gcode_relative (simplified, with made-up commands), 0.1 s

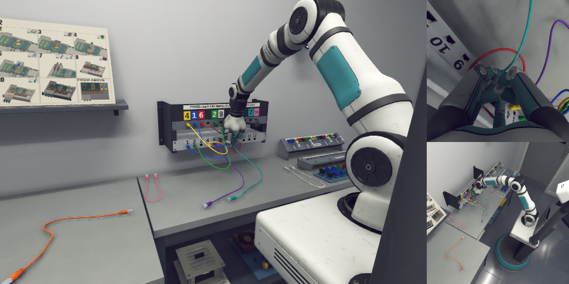R 725 -46 1018, 28 -5 -96, -7 99 -8, 6, tips 0 0 140, -14 4 115, 7 11 140, -6 19 142, 20 7 90. Base. Camera -144 447 1308, 87 -40 -27, -41 -91 2

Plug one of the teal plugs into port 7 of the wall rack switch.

G91 G1 X0.8 Y0.6 Z0.2 A0.0 B0.0 C-0.6 S0.0
